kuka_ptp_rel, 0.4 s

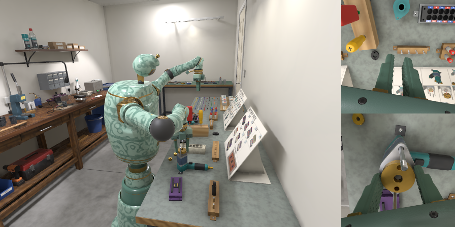R joints 99 52 -97 141 117 -103 15, 322 -184 111, 2 1 -100, 96 27 2, 48. L joints 148 70 -116 103 164 -139 68, 403 407 326, 0 0 -100, 30 96 0, 14. Torso joints 323. Base. Camera 419 -1145 613, -15 94 -29, 99 14 -4

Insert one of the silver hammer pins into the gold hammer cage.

R: PTP_REL {A1 2.36, A2 -0.28, A3 0.32, A4 0.27, A5 2.69, A6 -0.90, A7 0.80}
R: GRIP(57.8)
L: PTP_REL {A1 0.06, A2 0.07, A3 -0.01, A4 0.05, A5 0.03, A6 -0.05, A7 0.03}
